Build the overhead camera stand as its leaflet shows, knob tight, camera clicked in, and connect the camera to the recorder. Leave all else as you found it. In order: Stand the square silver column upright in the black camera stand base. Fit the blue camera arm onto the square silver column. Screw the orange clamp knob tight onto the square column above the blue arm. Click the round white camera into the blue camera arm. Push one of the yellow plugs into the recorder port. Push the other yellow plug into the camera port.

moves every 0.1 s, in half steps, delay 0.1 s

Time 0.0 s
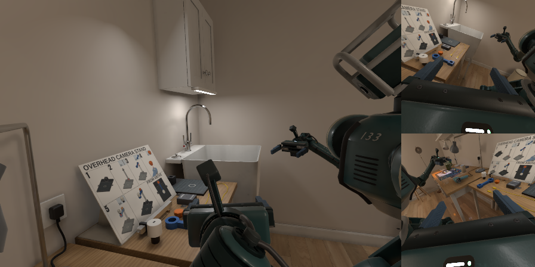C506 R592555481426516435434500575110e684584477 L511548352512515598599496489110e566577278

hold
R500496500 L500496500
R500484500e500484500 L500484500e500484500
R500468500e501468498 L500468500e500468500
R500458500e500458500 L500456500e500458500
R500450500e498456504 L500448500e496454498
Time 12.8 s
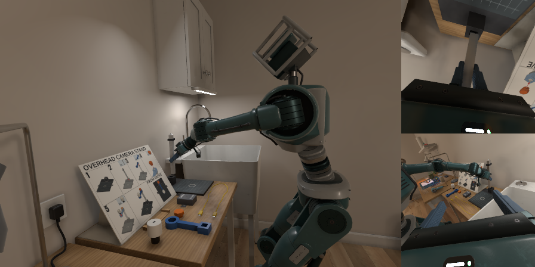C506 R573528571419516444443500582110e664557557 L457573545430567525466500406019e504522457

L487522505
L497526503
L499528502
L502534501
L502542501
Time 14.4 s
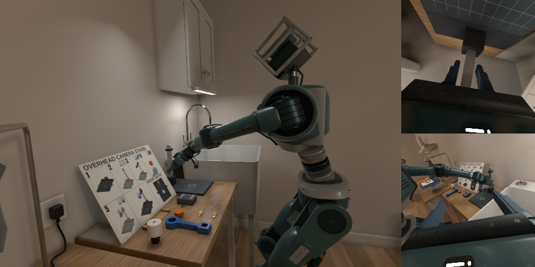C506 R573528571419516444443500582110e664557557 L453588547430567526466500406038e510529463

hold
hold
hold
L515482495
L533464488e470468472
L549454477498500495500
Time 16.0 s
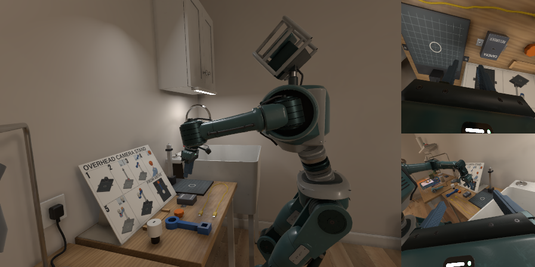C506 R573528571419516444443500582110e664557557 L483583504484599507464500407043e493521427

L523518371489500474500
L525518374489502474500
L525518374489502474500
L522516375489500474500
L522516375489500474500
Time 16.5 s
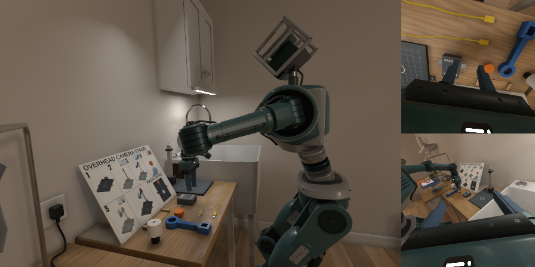C506 R573528571419516444443500582110e664557557 L489588469507600498463501407043e496522399

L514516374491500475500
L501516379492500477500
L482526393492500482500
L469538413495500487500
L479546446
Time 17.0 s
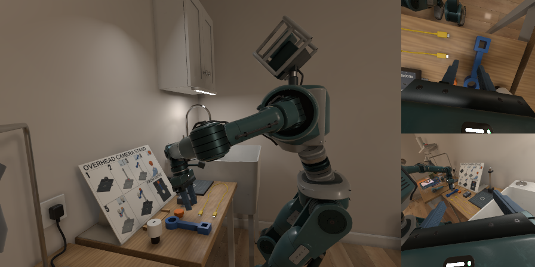C506 R573528571419516444443500582110e664557557 L488593438527596491463501407043e505521378

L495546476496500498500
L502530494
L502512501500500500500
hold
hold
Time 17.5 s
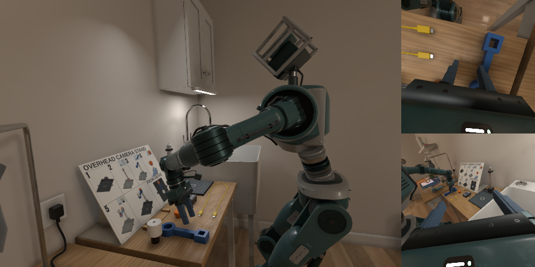C506 R573528571419516444443500582110e664557557 L487601433529595489463501407043e506523377

L500500500
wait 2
L498488490
L494478478500502500500
L492482462500504500500
L490496452
L491510459501502498500
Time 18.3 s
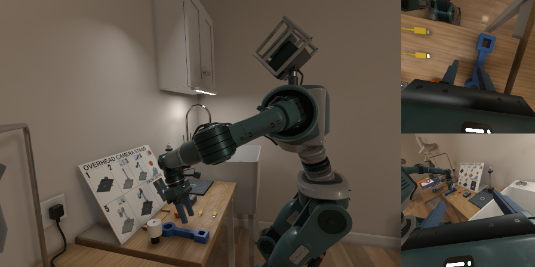C506 R573528571419516444443500582110e664557557 L486598428529595489462501408043e508521373

L494520474
L497516486498502499500
L498506495
hold
L500502500
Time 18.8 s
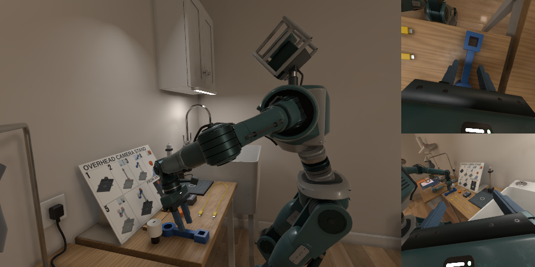C506 R573528571419516444443500582110e664557557 L484601421529595488460501408043e510522371

hold
L500500500
hold
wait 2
L503514499
L505528498
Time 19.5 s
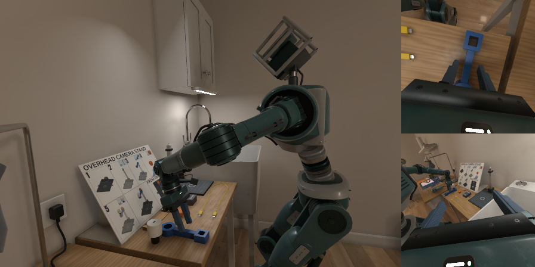C506 R573528571419516444443500582110e664557557 L484602421529595488460501408043e510522371

L508532497
L508526497
L503516497
hold
L500502500
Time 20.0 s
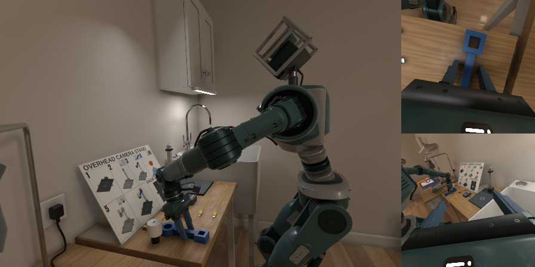C506 R573528571419516444443500582110e664557557 L485608421529595488460501408043e510524372

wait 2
L500500500500500500460
L500500500500500500460
L500500500500500500460
L500500500500500500465
hold
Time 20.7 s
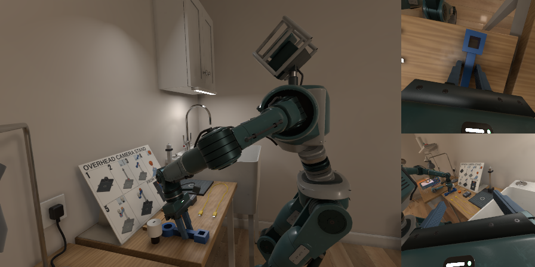C506 R573528571419516444443500582110e664557557 L485608421529595488460501408025e510524372

hold
hold
hold
L500488500
L501466503
L503444519500494500500
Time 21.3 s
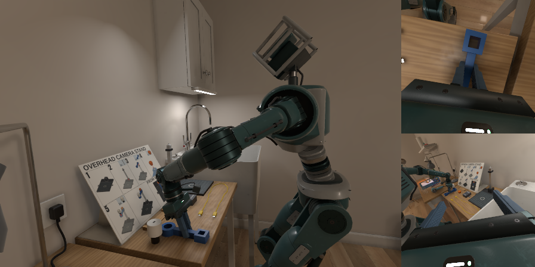C506 R573528571419516444443500582110e664557557 L485607421529595488460501408017e510524371

L509428545500488500500e492476503
L514426571500482500500e481480520
L516432591500478500500e473488534
L516440602501470498500
L513442605500462500500
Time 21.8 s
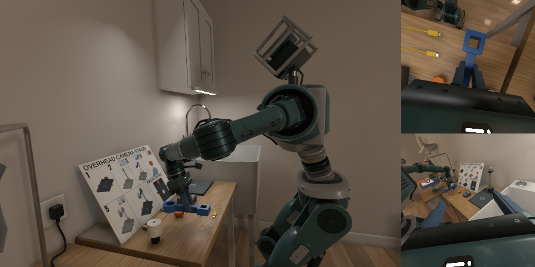C506 R573528571419516444443500582110e664557556 L488590435530595492472500404017e506519375

L505444602500448500500
L493452595500434500500
L480458589500424500500
L475460585500418500500
L473460584500414500500e485486531
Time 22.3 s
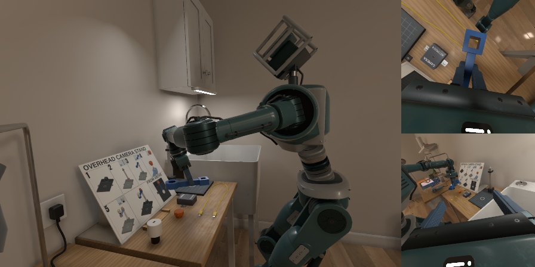C506 R573528571419516444443500582110e664557556 L488576462531595508525500403017e499518388

L474460582500414500500e484480532
L472462582499416502500
L472460582499416502500
L472460582500416500500
L471460581502416501500
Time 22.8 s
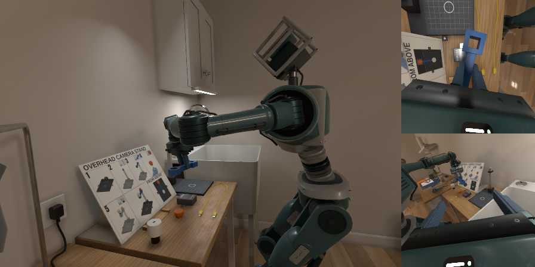C506 R573528571419516444443500582110e664557557 L481565485516595526587499451017e495514398

L469460578499414502500
L470460576499414502500
L473460575500416500500
L471460575500416500500
L472460573500416500500
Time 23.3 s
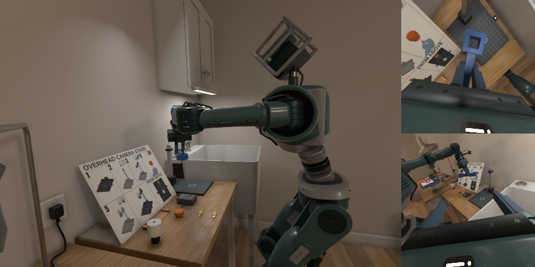C506 R573528571419516444443500582110e664557557 L473554507493595529596499529017e492507416

L474460574499416502500
L477464566499424502500
L480468554500436500500
L485474541500448500500
L490482530500462500500
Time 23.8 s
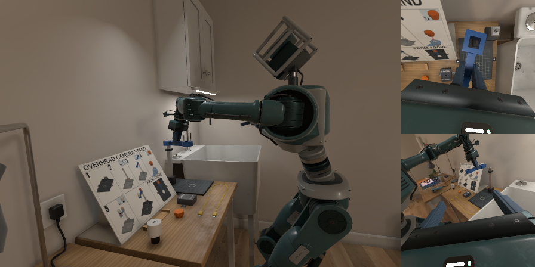C506 R573528571419516444443500582110e664557557 L466545525476596516553499585017e496499443

L494490519501478503500
L497494507499490502500
L497498501500496500500
hold
L500500500
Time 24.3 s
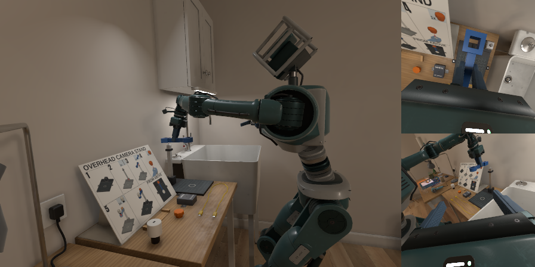C506 R573528571419516444443500582110e664557557 L464542530472595511534500594017e500497452

hold
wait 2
L504500521
L508504544499500502500
L509508556
L507512551
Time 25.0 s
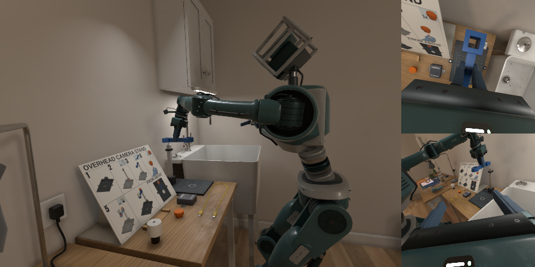C506 R573528571419516444443500582110e664557557 L465543536472595510534500594017e503497457

L504518532
L501524513501500503500
L499526502
L500528500
L500530500
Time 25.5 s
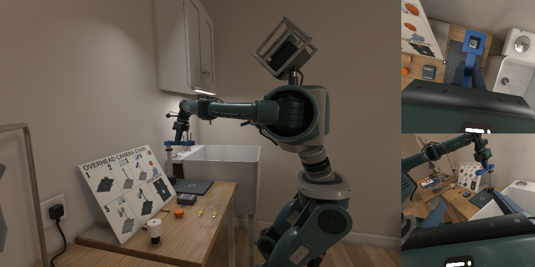C506 R573528571419516444443500582110e664557557 L466549542471595511534500594017e508500465

L500528500
L500516500
L500506500
hold
hold
L500502500498500499519
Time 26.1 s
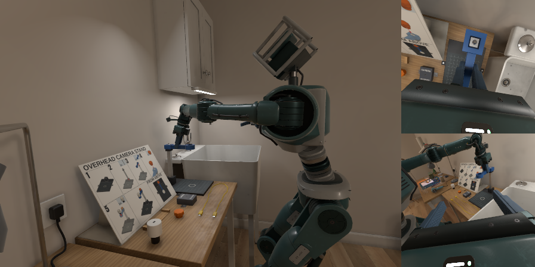C506 R573528571419516444443500582110e664557557 L466553542470595511534500594017e507503465

hold
hold
hold
hold
hold
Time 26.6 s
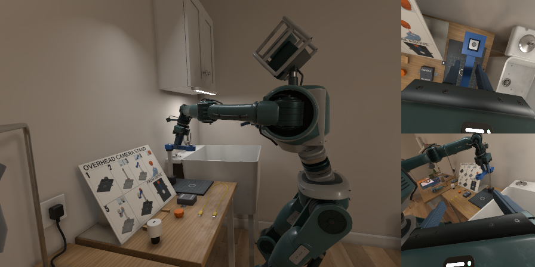C506 R573528571419516444443500582110e664557557 L466554542471595510534501594036e508503465

hold
L500500500
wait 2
L505476498
L511450494502500501500
L513428484507504509500
L512416472509510519500
L508412454513514527500
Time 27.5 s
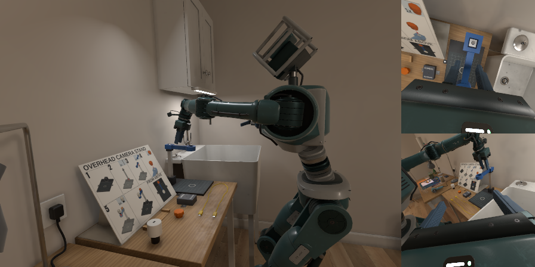C506 R573528571419516444443500582110e664557557 L468544541468594513535499594036e505498461

L506418440516516530500
L507426421513514527500
L511432407509510521500
L515436398508508516500
L515438396507508514500
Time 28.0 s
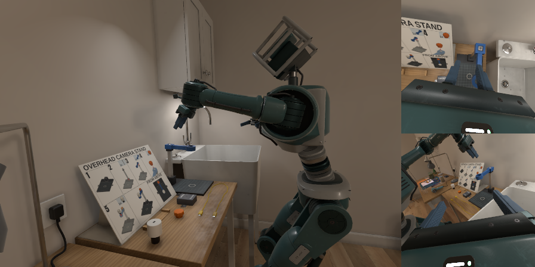C506 R573528571419516444443500582110e664557557 L471522522449581529547499588036e495487431

L513436395507508514500
L513438397506506516500
L515452398505506513500
L514470404504506510500e526504396
L511488422503504508500
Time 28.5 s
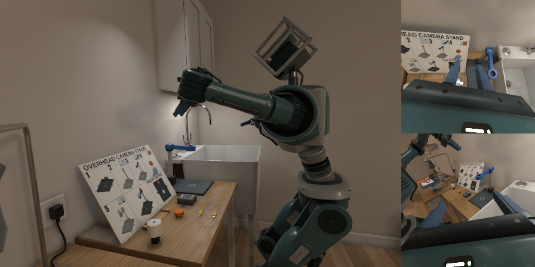C506 R573528571419516444443500582110e664557557 L475506494440570538553499585036e498484400

L507500447502502505500
L503506473
hold
L500502500
hold
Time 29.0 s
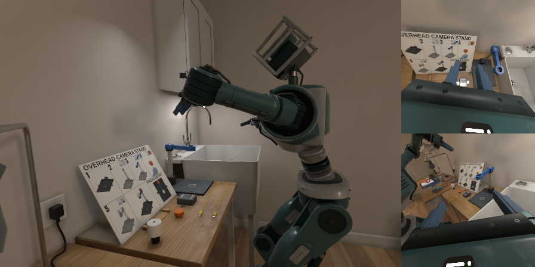C506 R573528571419516444443500582110e664557557 L476505481438567541555500583036e502486386

hold
B500504507
B500511522
B500519539
B500525552
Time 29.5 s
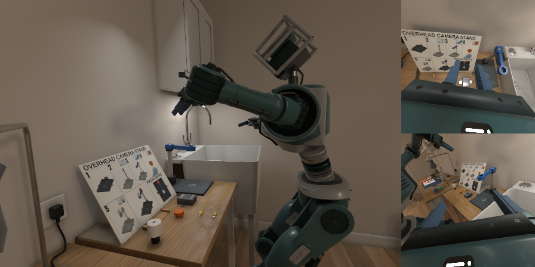C506 R569528569420516442441500581110e661557556 L475505477437567539553501585036e503486382

B499528559
B499528560
B500526554
B500521543
B500513527
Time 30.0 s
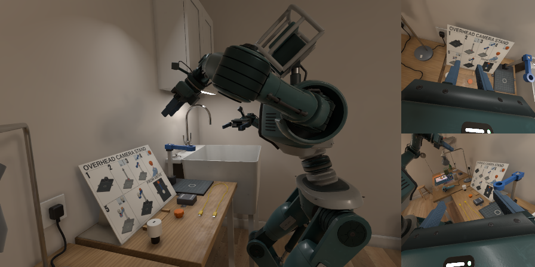C506 R541527542436516425424500565110e635557553 L471505431430567524532500595036e519486348

B500504510
hold
hold
hold
hold
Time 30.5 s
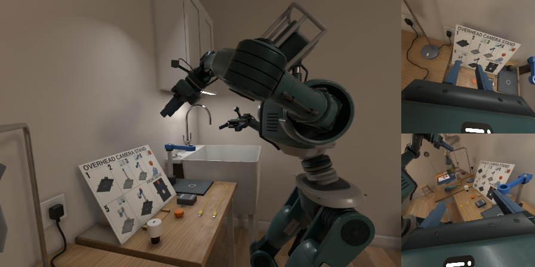C506 R538528539438516423422500563110e630557551 L471505426429567521529500596036e523486342

hold
R499502497500500500460
R488512482507496499460
R472526462517490496460
R456542440526486494500
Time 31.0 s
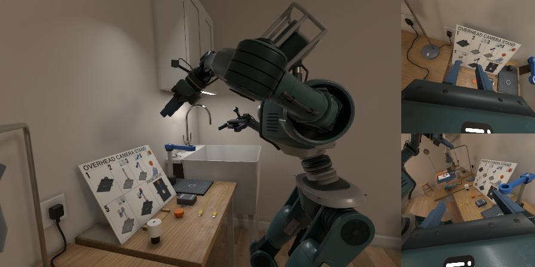C506 R537529536440520422421499561110e630557552 L471505426429567521529500596036e523486342

R445554425534484492500
R438560416539480490460
R438560416541480491467
R452548434533484494500e435426573
R467534454521490496500
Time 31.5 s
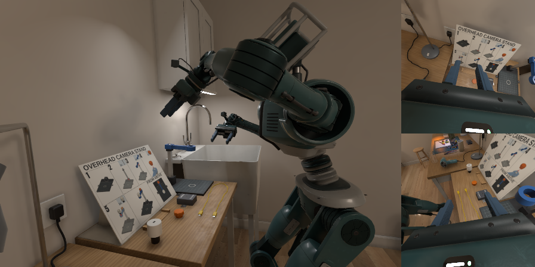C506 R521544515456549424411488544069e616546568 L471505426429567521529500596036e523486342

R473528461517492496500
R473526461517492496500
R473524465517492496500e434412538
R478520476514494497500e444448520
R483516484510496498500e459496505
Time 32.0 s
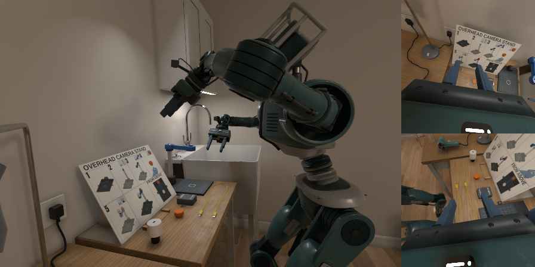C506 R514552505465563431407485533058e600525581 L471505426429567521529500596036e523486342

R484514482509496499500e461530495
R484514480510496498500
R485514479510496498500
R485514479510494498500
R486514481510494498500
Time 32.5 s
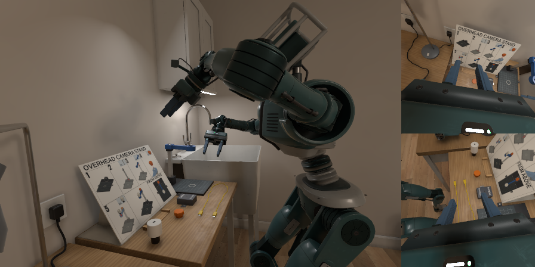C506 R510556500469569435406484529058e588532579 L471505426429567521529500596036e523486342

R482516480510496498500
R468532458519490495500
R449550431532482492500
R437558417538480492500
R437558417541480491500
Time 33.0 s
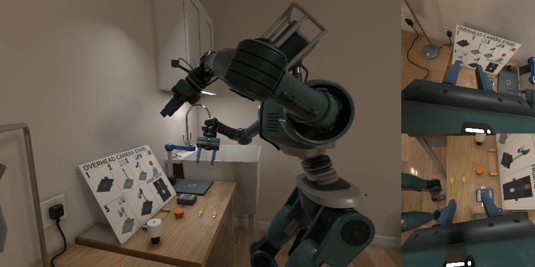C506 R501565487480582447402485514058e566545568 L471505426429567521529500596036e523486342

R437558417541478491500
R437558417541478491500
R435560417541478491500
R436560419541478491500
R441564428537480494500
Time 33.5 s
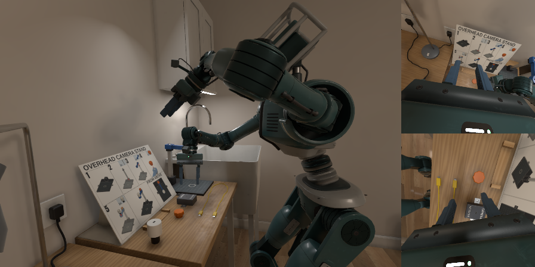C506 R483581465496598481401494489058e533546537 L471505426429567521529500596036e523486342

R450568438530484495500
R467566460519490497500
R487558484507496499500
R497542497
R500520500
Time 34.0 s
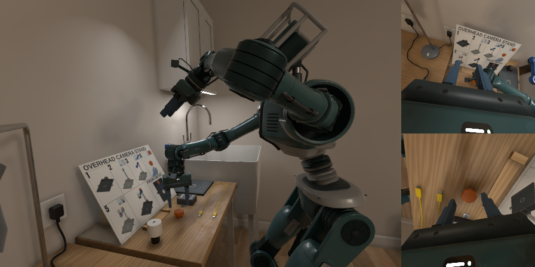C506 R474598454501600501403501478058e523541509 L471505426429567521529500596036e523486342

hold
hold
hold
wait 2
R498516506
R495530511499502502500
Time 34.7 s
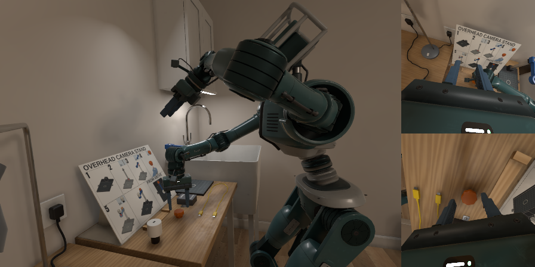C506 R473599453501600500403501478058e523542509 L471505426429567521529500596036e523487342

R498536510e511520500
R500532504
R500520500
R500508500
hold
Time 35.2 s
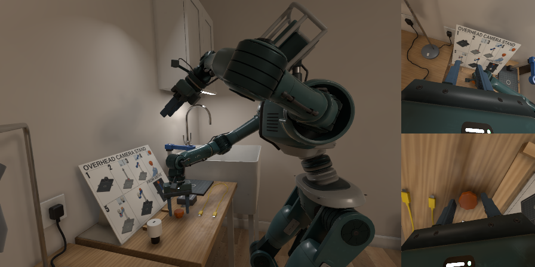C506 R473606455500600500402500479058e525546509 L471505426429567521529500596036e523486342

hold
hold
R500500500500500500460
R500500500500500500460
R500500500500500500460
R500500500500500500460
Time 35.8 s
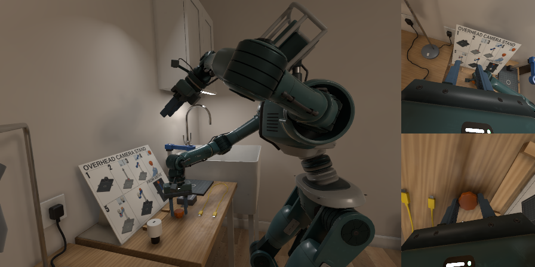C506 R473607455500600500402500478041e525546509 L471505426429567521529500596036e523486342

R500500500500500500490
R500500500500500500490
R500486500500500500490
R499464502
R493442517
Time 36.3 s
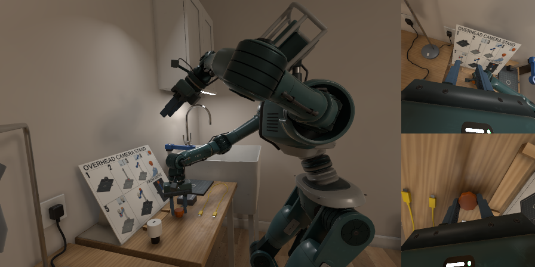C506 R473604455500600500402500478040e525545509 L471505426429567521529500596036e523486342

R486424540
R476418564
R469420580
R467424590
R467426590
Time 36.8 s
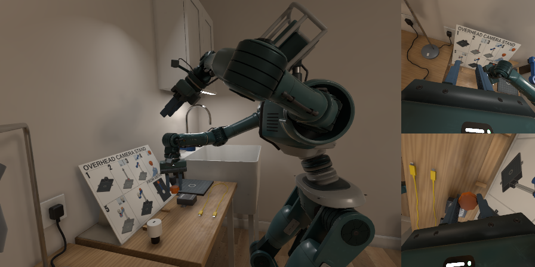C506 R467584470500600500402500479040e522537520 L471505426429567521529500596036e523486342

R467426590502502501500e501464544
R467426590
R466426592
R466424592499500502500
R467426590
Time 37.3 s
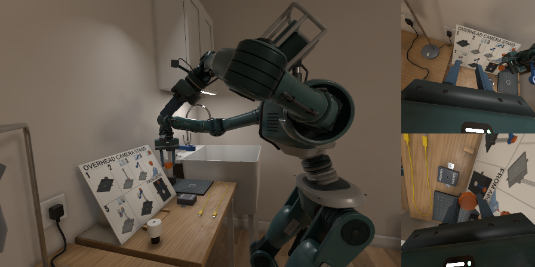C506 R458563496499600500402499479040e522525532 L471505426429567521529500596036e523486342

R466426592
R466426592
R468428593
R478436599501502503500
R491450609
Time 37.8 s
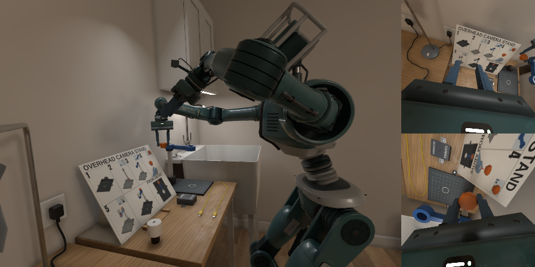C506 R449543521499600499402499480040e521510536 L471505426429567521529500596036e523486342

R504466614
R515482608
R518498588
R512512559
R508518532
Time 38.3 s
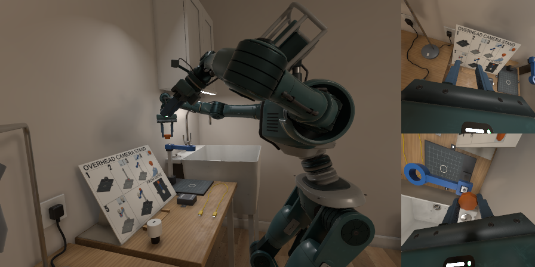C506 R452537549498600500402498481040e525503544 L471505426429567521529500596036e523486342

R504512512
R499504502
hold
hold
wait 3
R504504486
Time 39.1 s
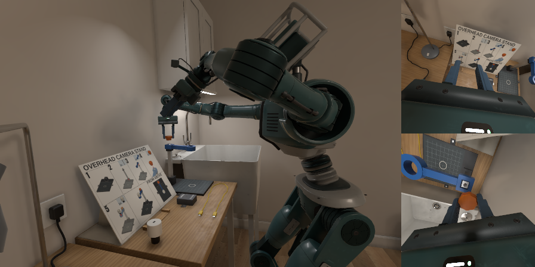C506 R452539551498600500402498481040e526504546 L471505426429567521529500596036e523486342

R507508473
R508510471503500499500
R506510474
R504510484e500514500
R502510496e497516497
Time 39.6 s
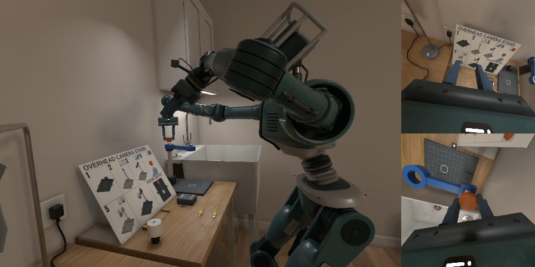C506 R454541545498600502402499481040e527507548 L471505426429567521529500596036e523486342

R500512500e498512499
R500512500e499504502
R500506500
R500504500
hold
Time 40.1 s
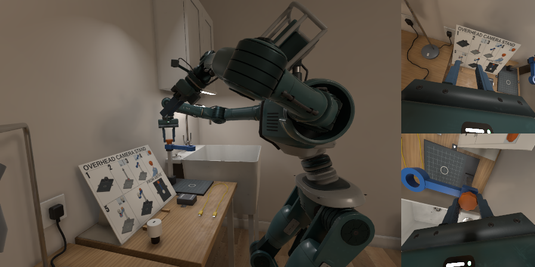C506 R454544545498600501402499480040e527509548 L471504426429567521529500596036e523486342

hold
R500504500500546500500
R500504500498592499500
R499504502498608499500
R500504500498610499500
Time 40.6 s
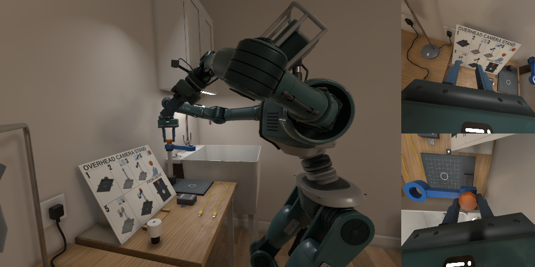C506 R454544545498600501401498513040e527510548 L471505426429567521529500596036e523486342

R502504501498608499500
R502504501498608499500
R502504501499610497500
R500504500499608497500
R502504501499608497500e497512492
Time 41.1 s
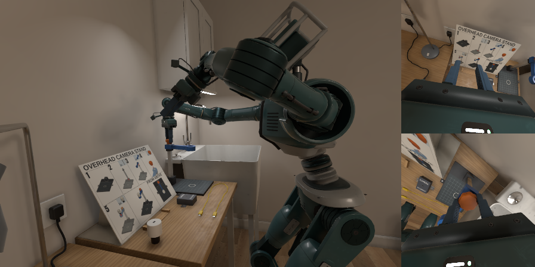C506 R454544545498600501461498592040e527511547 L471505426429567521529500596036e523486342

R503504499499610497500
R503504499499610497500
R502504501499610497500
R502504501498610499500
R503504499498610499500
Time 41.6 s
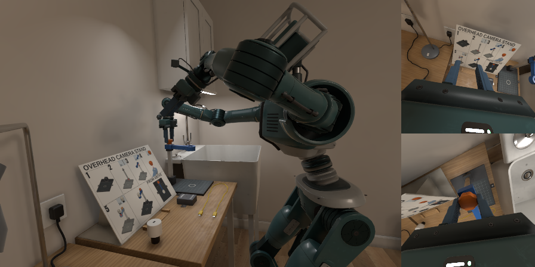C506 R454544545498600501558500582040e526513546 L471505426429567521529500596036e523487342

R503504499497610497500
R503504499497608497500
R503504499496610498500
R503504499498610499500
R501504498497608497500e498498495
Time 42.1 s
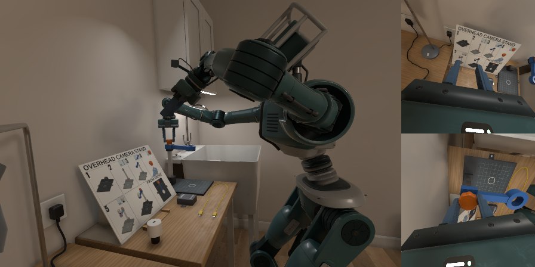C506 R454544545497600501600503492040e526515545 L471505426429567521529500596036e523487342

R500504500497610497500
R500504500496608498500
R503504499496600498500
R503504499498564499500
hold
